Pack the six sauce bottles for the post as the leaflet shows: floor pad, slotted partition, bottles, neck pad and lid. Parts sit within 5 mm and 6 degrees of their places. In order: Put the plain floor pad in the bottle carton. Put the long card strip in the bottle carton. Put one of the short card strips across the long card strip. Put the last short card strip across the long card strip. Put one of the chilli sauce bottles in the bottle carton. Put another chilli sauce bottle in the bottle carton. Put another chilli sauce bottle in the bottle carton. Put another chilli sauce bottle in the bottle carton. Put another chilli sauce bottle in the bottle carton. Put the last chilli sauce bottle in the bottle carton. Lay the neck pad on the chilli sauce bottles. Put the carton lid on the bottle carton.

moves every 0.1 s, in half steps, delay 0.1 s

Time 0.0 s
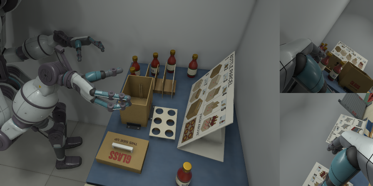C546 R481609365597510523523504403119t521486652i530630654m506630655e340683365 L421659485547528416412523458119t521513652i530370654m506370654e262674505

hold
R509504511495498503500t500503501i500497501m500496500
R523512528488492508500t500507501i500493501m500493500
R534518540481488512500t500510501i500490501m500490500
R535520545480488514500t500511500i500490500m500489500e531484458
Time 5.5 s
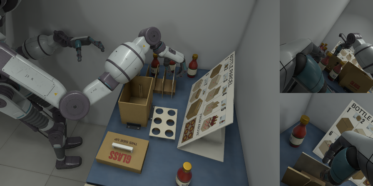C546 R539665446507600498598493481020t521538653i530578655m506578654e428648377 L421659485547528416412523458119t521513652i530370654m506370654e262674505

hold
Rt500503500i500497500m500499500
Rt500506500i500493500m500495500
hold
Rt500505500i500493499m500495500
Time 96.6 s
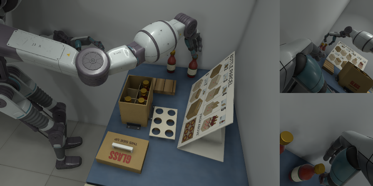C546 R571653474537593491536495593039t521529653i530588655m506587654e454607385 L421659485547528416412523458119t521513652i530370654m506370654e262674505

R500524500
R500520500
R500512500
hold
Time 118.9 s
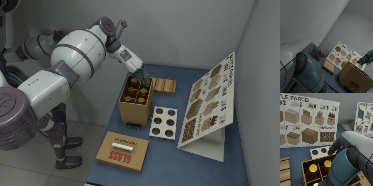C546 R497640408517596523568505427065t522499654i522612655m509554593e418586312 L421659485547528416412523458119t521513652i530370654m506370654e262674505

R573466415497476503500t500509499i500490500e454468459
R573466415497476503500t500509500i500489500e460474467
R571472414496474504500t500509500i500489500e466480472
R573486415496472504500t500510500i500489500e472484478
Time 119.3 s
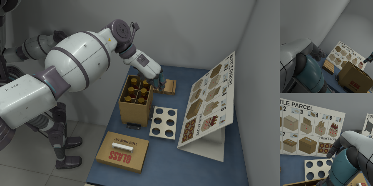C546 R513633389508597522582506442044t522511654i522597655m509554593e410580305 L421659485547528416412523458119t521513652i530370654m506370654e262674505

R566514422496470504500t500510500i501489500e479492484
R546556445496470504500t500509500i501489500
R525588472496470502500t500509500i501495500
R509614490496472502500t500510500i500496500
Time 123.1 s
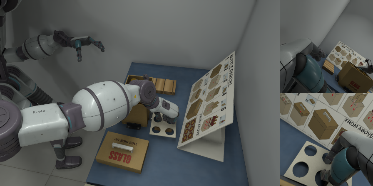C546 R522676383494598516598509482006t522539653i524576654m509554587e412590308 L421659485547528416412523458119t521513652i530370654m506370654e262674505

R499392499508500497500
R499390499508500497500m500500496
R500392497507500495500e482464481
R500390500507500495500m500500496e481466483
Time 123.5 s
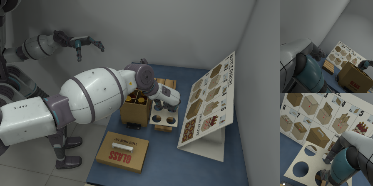C546 R522656383497598521598507482006t522539653i524576654m509554583e407583303 L421659485547528416412523458119t521513652i530370654m506370654e262674505

R496390502510500495500e484466485
R490390505510500495500m500501498
R478400513510502495500
R465408525510500495500
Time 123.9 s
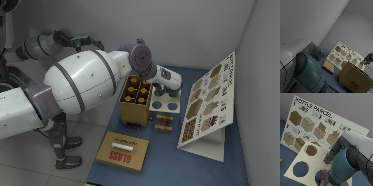C546 R520631384501596527598504482006t522539653i524576654m509555579e403577300 L421659485547528416412523458119t521513652i530370654m506370654e262674505

R443444540510500495500
R425484551508500494500
R418524556508500494500
R423550554510500495500
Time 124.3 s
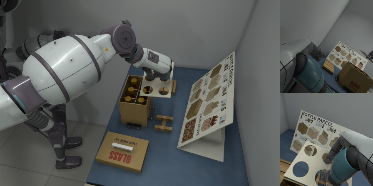C546 R509624393506594532598501481006t522539653i524576654m509555579e396576296 L421659485547528416412523458119t521513652i530370654m506370654e262674505

R431568548508500497500
R440572543508500497500
R451564534507500498500
R465550525505500497500
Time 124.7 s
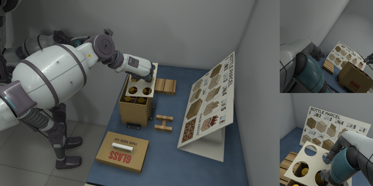C546 R494639403509592538598499481006t522539653i524576654m509555579e393579295 L421659485547528416412523458119t521513652i530370654m506370654e262674505

R481528512
hold
R500500500501500501500
hold
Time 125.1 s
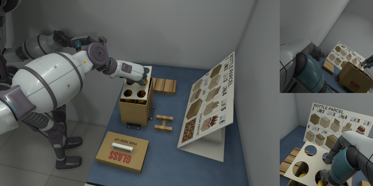C546 R491642405510591539598498481006t522539653i524576654m509555579e392580294 L421659485547528416412523458119t521513652i530370654m506370654e262674505

hold
R500516497499502499500
R498530493498506496500
R497528495
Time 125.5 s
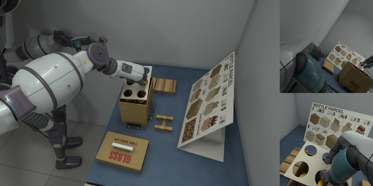C546 R491645405511591539598497479006t522539653i524576654m509555579e392581294 L421659485547528416412523458119t521513652i530370654m506370654e262674505

R494514498
R494506500501500501500
R496508499502500504500
R500512497502498510500e504492501
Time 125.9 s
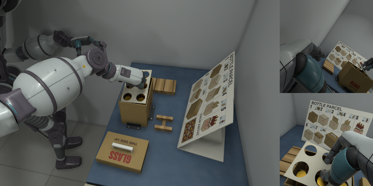C546 R490647404511591540598497478006t522539653i524576654m509555579e391581294 L421659485547528416412523458119t521513652i530370654m506370654e262674505

R501516496501496514500
R503508497502496510500
hold
R500500500
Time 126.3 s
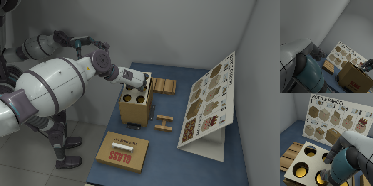C546 R490650404504591541598504480006t522539653i524576654m509555579e392580295 L421659485547528416412523458119t521513652i530370654m506370654e262674505

hold
Rt501504499i501495499m500501499
Rt500501500i500498500m500501500
Rt500499500i500501500m500499500
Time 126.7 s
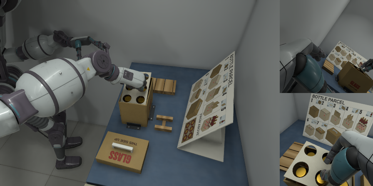C546 R490650404504591541598504480007t522539653i524576655m509556579e392580295 L421659485547528416412523458119t521513652i530370654m506370654e262674505

Rm500499501
Rt500499500i500501500
Rt500499500i500501500
Rt500497500i499503500
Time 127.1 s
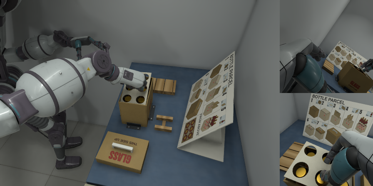C546 R490650404504591541598504480009t521537653i524578655m509555580e392580295 L421659485547528416412523458119t521513652i530370654m506370654e262674505

Rt500495500i499506500m500500502
Rt500495500m500497505
Rm500499508
Ri500502500m500500506
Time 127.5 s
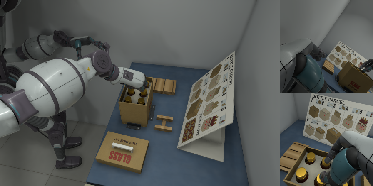C546 R490650404504591541598504480016t521532653i523584655m509553585e392580295 L421659485547528416412523458119t521513652i530370654m506370654e262674505

Rm500500504
R500496500m500500503
R500478500m500500503
R500458500m500500503
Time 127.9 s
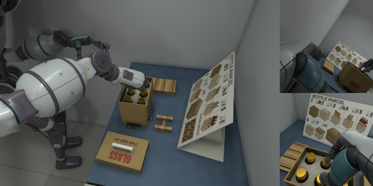C546 R490648404504591541598504481017t521532653i523585655m509553590e392580294 L421659485547528416412523458119t521513652i530370654m506370654e262674505

R500450500m500501502
R499456501m500501502
R499476501
hold
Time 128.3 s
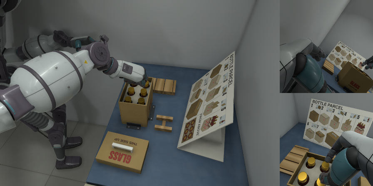C546 R490640404504591541598504480018t521532653i523585655m509554592e391578294 L421659485547528416412523458119t521513652i530370654m506370654e262674505

hold
hold
hold
R500498500t500495501i500507501m499500505
Rt500481503i500518502m498505525
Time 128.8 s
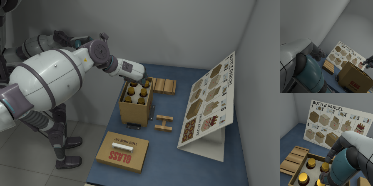C546 R490640404504591541598504480018t521532653i523585655m509554593e391578294 L421659485547528416412523458119t521513652i530370654m506370654e262674505

Rt500467502i501534501m497531551
Rt501464499i506534498m498559553
Rt501473496i504522496m499568533
Ri505511498m500539512
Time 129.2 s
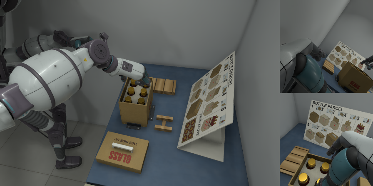C546 R490640404504591541598504480093t522496654i526622656m506596651e391578294 L421659485547528416412523458119t521513652i530370654m506370654e262674505

Rm500522500
Rm500509499
R498500496499500501500t500501500i501497501m500500499
R494500473492500503500t500504501i500492501
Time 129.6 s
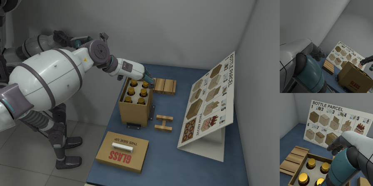C546 R490640404504591540598505480119t522487652i530629654m506628654e391578294 L421659485547528416412523458119t521513652i530370654m506370654e262674505

R485502447483502504500t500506501m500495500
R478506425475502504500t500505501i500499500m499500500
R473514412469502505500t500508501i500499500m500498500
R473524407465502506500t499501500i500499500m500499500
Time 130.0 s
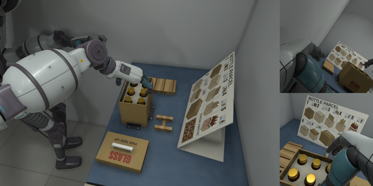C546 R487641392502596528598504479110t522493653i530623655m506624654e385575291 L421659485547528416412523458119t521513652i530370654m506370654e262674505

R475534408465502506500t499503501i500496501m500498500
R478542411465502506500t500498500i500501500
R478550414464502508500i500501500
R477556418464502508500t500499499m500499500
